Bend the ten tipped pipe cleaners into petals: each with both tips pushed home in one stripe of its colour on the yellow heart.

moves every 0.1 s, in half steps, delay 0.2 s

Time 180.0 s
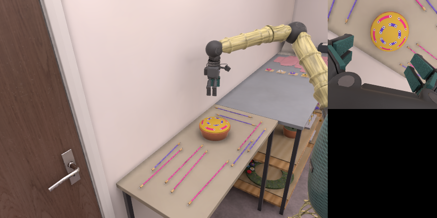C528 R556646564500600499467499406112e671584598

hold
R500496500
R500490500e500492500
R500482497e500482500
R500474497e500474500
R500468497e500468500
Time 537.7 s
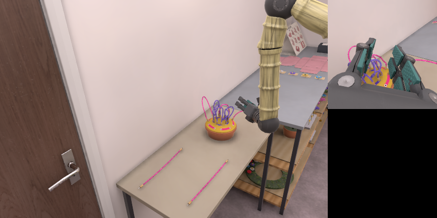C528 R591649538483507598584553511040e605525492

R500414500e545418477
R500428500e541432478
R500450500e531456486
R500470500
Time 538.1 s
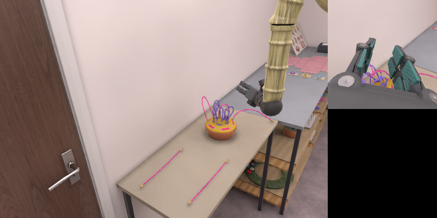C528 R591628538483507598584553511040e615506487

hold
R499496501
hold
hold
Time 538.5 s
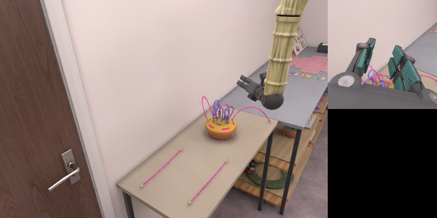C528 R591625539483507598584553511040e618503485

hold
hold
hold
hold
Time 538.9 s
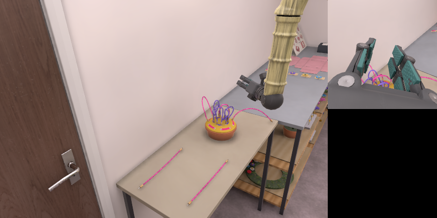C528 R591625539483506598584553511040e618503485

hold
hold
hold
hold
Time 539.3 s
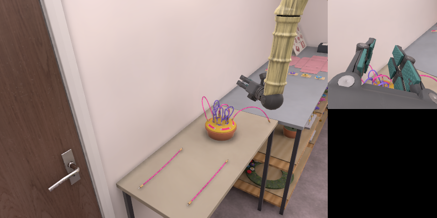C528 R591625539483506598584553511040e618503485

hold
hold
hold
hold
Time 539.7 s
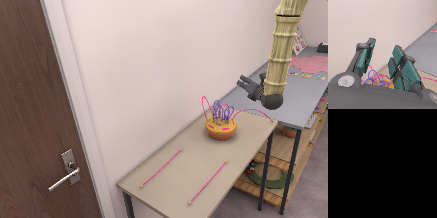C528 R591625539483506598584553511040e618503485

hold
hold
hold
hold
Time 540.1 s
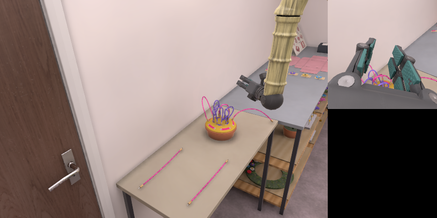C528 R591625539483506598584553511040e618503485

hold
hold
hold
hold
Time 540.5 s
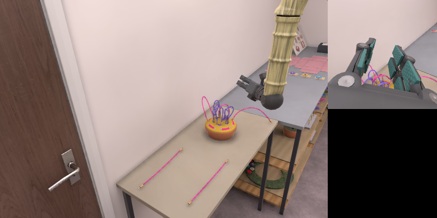C528 R591625539483506598584553511040e618503485

hold
hold
hold
hold
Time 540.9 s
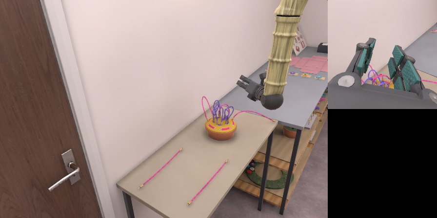C528 R591625539483506598584553511040e618503485

hold
hold
hold
hold
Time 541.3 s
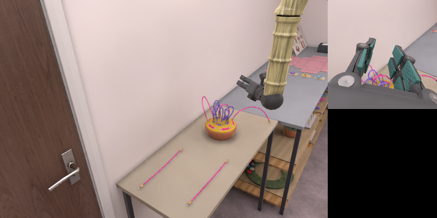C528 R591625539483506598584553511040e618503485

hold
hold
hold
hold
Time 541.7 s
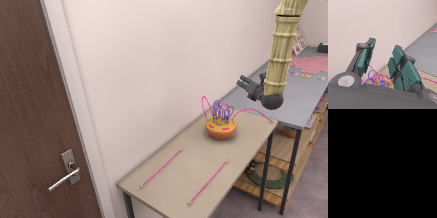C528 R591625539483506598584553511040e618503485

hold
hold
hold
hold
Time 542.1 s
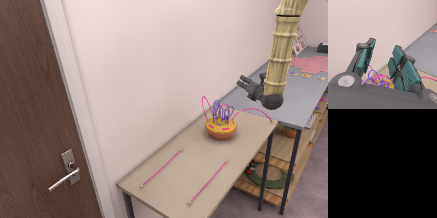C528 R591625539483506598584553511040e618503485

hold
hold
hold
hold
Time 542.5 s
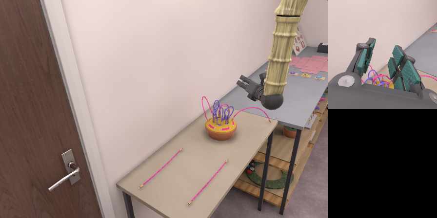C528 R591625539483506598584553511040e618503485

hold
hold
hold
hold
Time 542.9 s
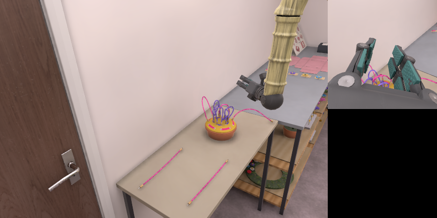C528 R591625539483506598584553511040e618503485

hold
hold
hold
hold
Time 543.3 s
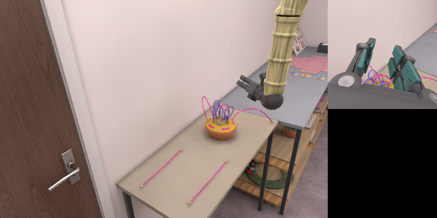C528 R591625539483506598584553511040e618503485

hold
hold
hold
hold
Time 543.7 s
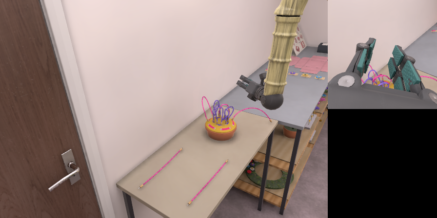C528 R591625539483506598584553511040e618503485

hold
R503500500500502497500
R504500501500504494500
R506498506499504493500
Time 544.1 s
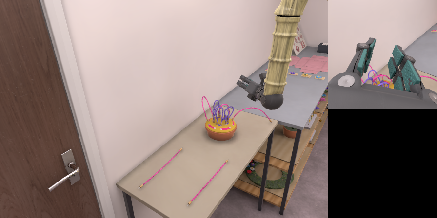C528 R591626539484507598585552510040e618503485

R510498510496506490500e513490507
R514500511496508487500e514490511
R519500513494508483500e514490508
R520500514493508479500e517486505
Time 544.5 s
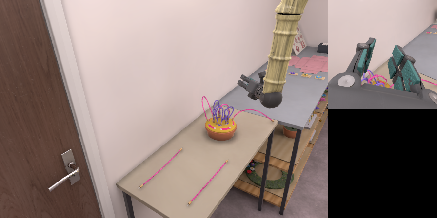C528 R593625541489510599588547506040e620501486

R521500515491510477500e520484505
R524500515490512476500e524484507
R527500515488512475500e527482510
R530500515484510473500e528480508
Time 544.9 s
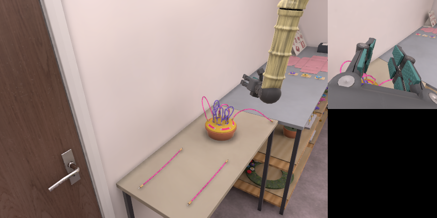C528 R598626544498518598595531496040e624498487

R528502514483510472500e531476508
R528502511480510472500e533478510
R528504511477508472500
R527502510474506472500
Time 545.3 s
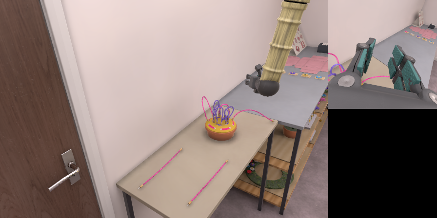C528 R604626547511530595599509486040e631493489

R527504504471504472500
R524504501470500473500
R520504497467498476500e543476508
R516504496466496478500e542476505
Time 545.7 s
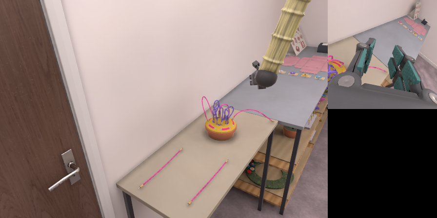C528 R610627548521546586598485484040e640488492

R510504493466494481500e544478509
R507502490463490483500e547478509
R504500490463486486500e548476508
R498500487465484490500e550480509
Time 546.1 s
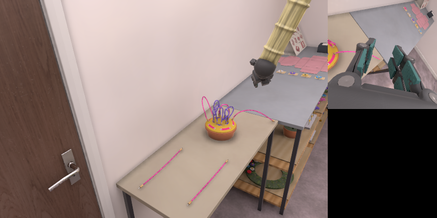C528 R613628547525567570594466499040e649483493

R493498487466482495500e550482509
R487494487467480496500e548482508
R483490486470478499500e548484508
R479488488472476503500e548484508
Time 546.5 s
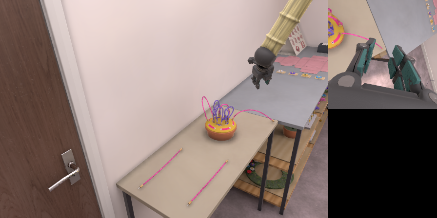C528 R611628544520580556592464518040e659479495

R476486488475474506500e547486507
R474482489479474507500e545488505
R474480489480474509500e544490507
R472478492483474512500e542490505
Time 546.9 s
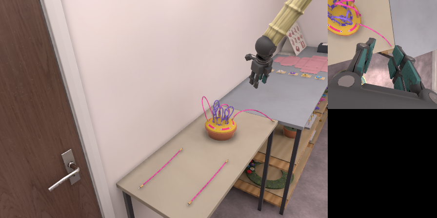C528 R605624541505591541586475544040e669475496

R473476493486476511500e540492505
R473476496489478511500e538494507
R472474497492478511500e534494505
R475476497493480513500e533494504
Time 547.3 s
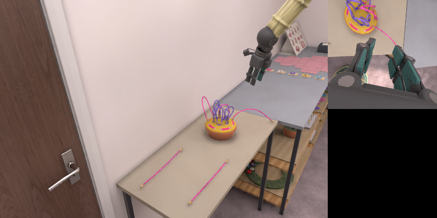C528 R600620540492594533579486560040e678473497

R477476497496482513500e531494502
R482476499497484511500e525496503
R483478500499486510500e523496503
R483482500499488510500e520498503
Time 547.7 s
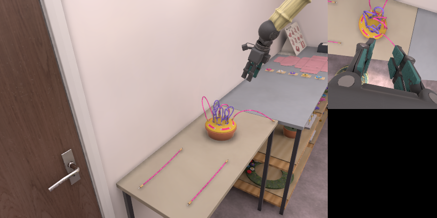C528 R595614540479594527571495571040e684472497

R486484500499490507500e516498501
R490486502500492506500e513498501
R494490500500494503500e510500501
R497496500
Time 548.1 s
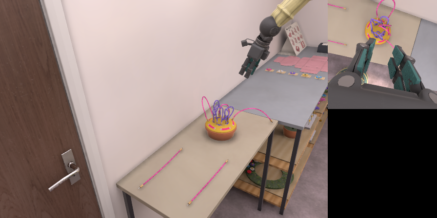C528 R592611541472593525565499576040e688472497

hold
R499500499501500501500
hold
hold
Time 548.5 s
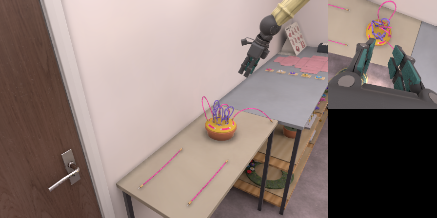C528 R591610541471592525564500577040e688472497

hold
hold
hold
hold
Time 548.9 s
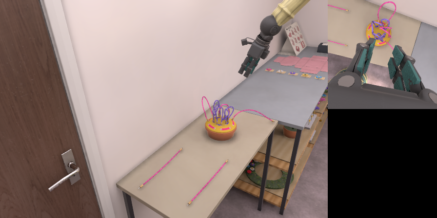C528 R591610541470592525564500577040e688472497

hold
hold
hold
hold
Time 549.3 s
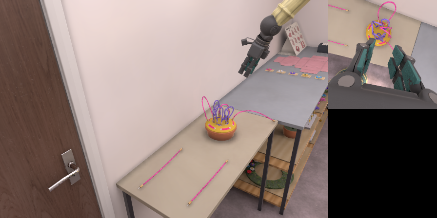C528 R591610540470592525564500577040e688472497

hold
hold
hold
hold
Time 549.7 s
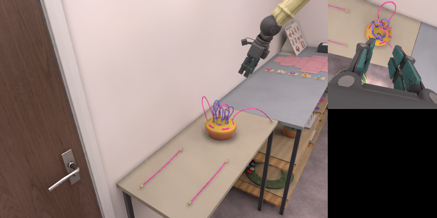C528 R591610540470592525564500577040e688472497

hold
hold
hold
hold
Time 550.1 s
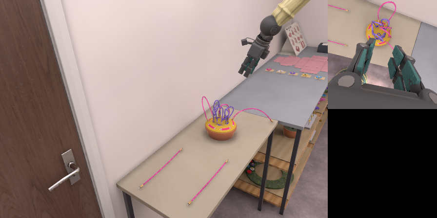C528 R591610540470592525564500577040e688472497

R513506510492514503510
R527514518483528506520
R537522525476538507500
R543524528472546509500
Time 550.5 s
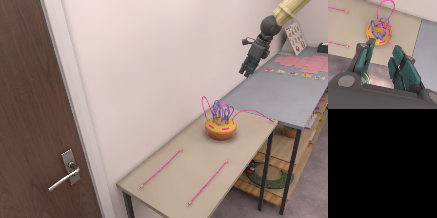C528 R594612542471593522572506570052e691473500

R548528531469554509500
R550530532468560507500
R553532535466562506500
R554532533466560503500
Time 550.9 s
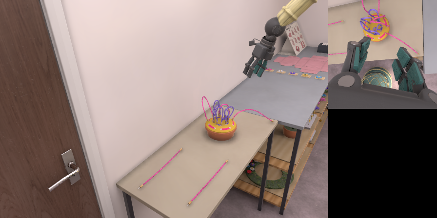C528 R605618549471595512592524532060e701479510

R553532532467558502500
R548532531469556500500
R548540531469556498500
R548554533470554496500
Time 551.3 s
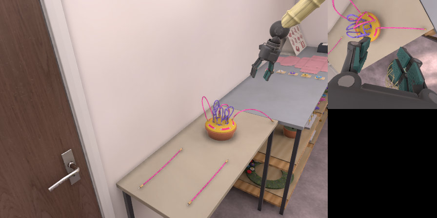C528 R617625557471596500594528482060e710486519

R546572536473552496500
R546584536474548495500e488546547
R541588535479542493500e484552548
R537590531480538492500e489558551
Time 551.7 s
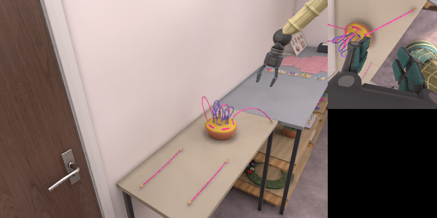C528 R627641564472595490579517441060e711495528

R537592531480538492500e489564551
R541596535480540492500e492568551
R543598533480538492500e493574550
R541596532483534492500e496574547
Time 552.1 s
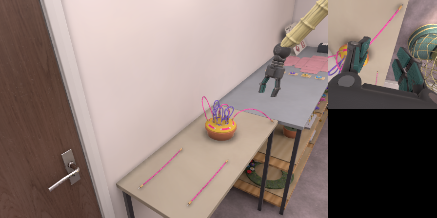C528 R636662572474595482558501419060e709510540

R534582528489526494500e498566540
R529566522493516496500e499554530
R520546514496510499500e500540520
R511528508499506499500e500524511
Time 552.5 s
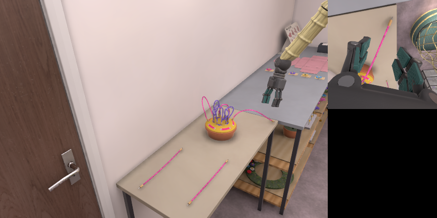C528 R645681578474594477540489409060e709525549

R504512504
hold
hold
hold
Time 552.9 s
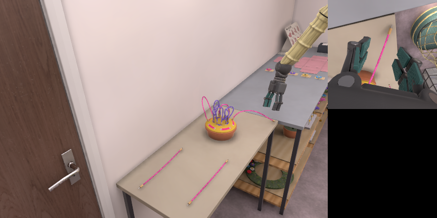C528 R646685580474594477538488408060e709529551

hold
hold
hold
hold
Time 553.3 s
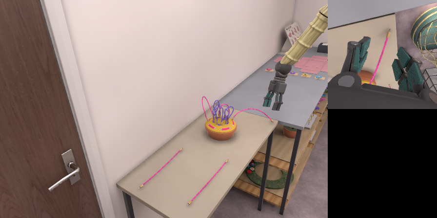C528 R646685580474594477538488408060e709528551

R500496497
hold
R499498499
hold
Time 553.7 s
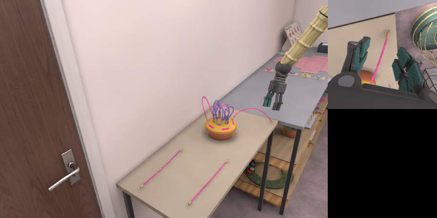C528 R646684580474594477538488408060e709528551

hold
hold
hold
hold
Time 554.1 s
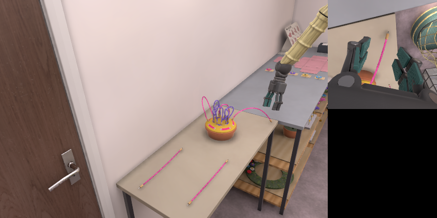C528 R646685580474594477538488408060e709528551

hold
hold
hold
hold
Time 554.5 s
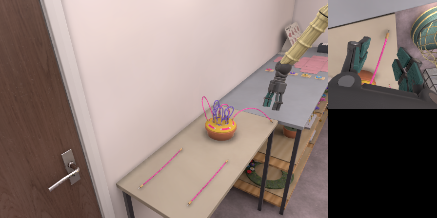C528 R646685580474594477538488408060e709528551

hold
hold
hold
hold
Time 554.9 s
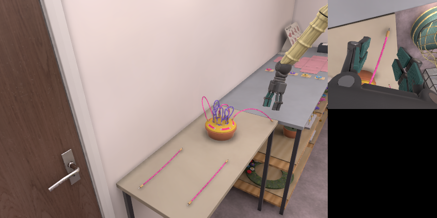C528 R646685580474594477538488408060e709528551

hold
hold
hold
hold
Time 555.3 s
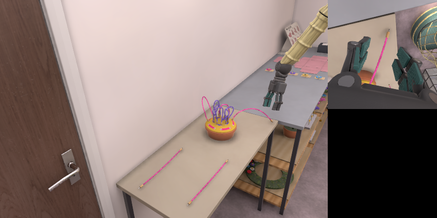C528 R646685580474594477538488408060e709528551

hold
hold
hold
hold
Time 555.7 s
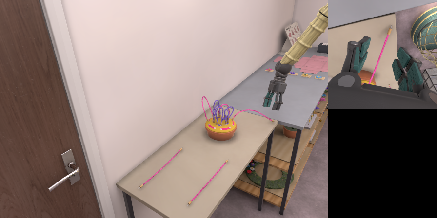C528 R646685580474594477538488408060e709528551

hold
hold
hold
hold
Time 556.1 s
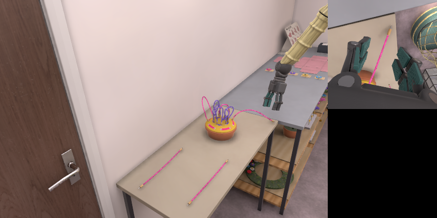C528 R646685580474594477538488408060e709528551

hold
hold
hold
hold
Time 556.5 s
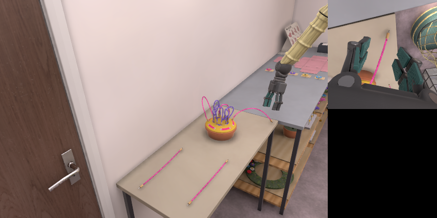C528 R646685580474594477538488408060e709528551

hold
hold
hold
hold
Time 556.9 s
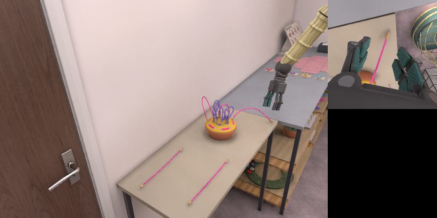C528 R646685580474594477538488408060e709528551

hold
hold
hold
hold
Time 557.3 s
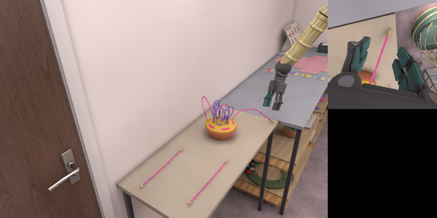C528 R646685580474594477538488408060e709528551

hold
hold
hold
hold
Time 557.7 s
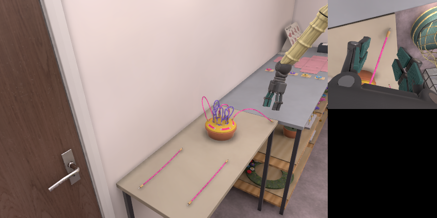C528 R646685580474594477538488408060e709528551

hold
hold
hold
hold
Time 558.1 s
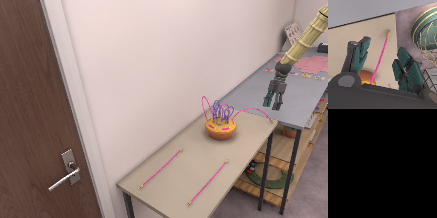C528 R646685580474594477538488408060e709528551

hold
hold
hold
hold
